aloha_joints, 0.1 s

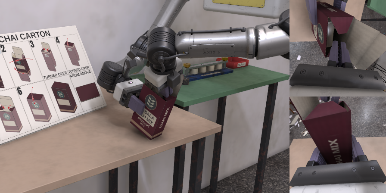R joints 23 15 -33 78 92 -68 99, 495 -13 892, -6 94 -34, 100 6 1, 53. L joints 64 23 -80 77 103 -86 138, 496 55 960, -48 -33 -81, -88 11 47, 4. Torso joints 440. Base. Camera 1259 744 1277, -67 -67 -31, -72 70 4
[1.117, 0.406, -1.399, 1.351, 1.793, -1.504, 2.417, 0.05, 0.406, 0.257, -0.569, 1.368, 1.609, -1.191, 1.735, 0.56, 0.440, 0.000, 0.000, 0.000]

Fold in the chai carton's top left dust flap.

[1.101, 0.388, -1.405, 1.325, 1.780, -1.490, 2.404, 0.08, 0.406, 0.257, -0.569, 1.369, 1.609, -1.190, 1.736, 0.54, 0.440, 0.000, 0.000, 0.000]
